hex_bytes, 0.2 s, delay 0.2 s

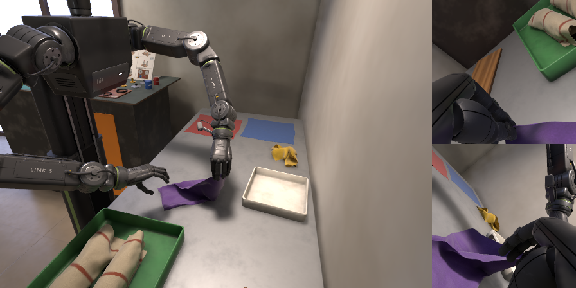R -173 483 610, 50 84 20, 65 -52 56, 45, tips 13 12 104, 18 69 105, 4 69 105, -10 67 103, -23 69 92. L 10 447 616, -1 99 -11, 8 11 99, 0, tips 11 -36 105, 15 -43 105, 4 -44 106, -11 -39 102, -23 -40 92. Base. Camera 1383, 1 48 88, 100 -3 0

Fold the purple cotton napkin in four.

88A85284D8A68A27008278007C9807800800800800800800800800800800800800800800800800800800FFF800800800800800800800800800800800800800800800800800800
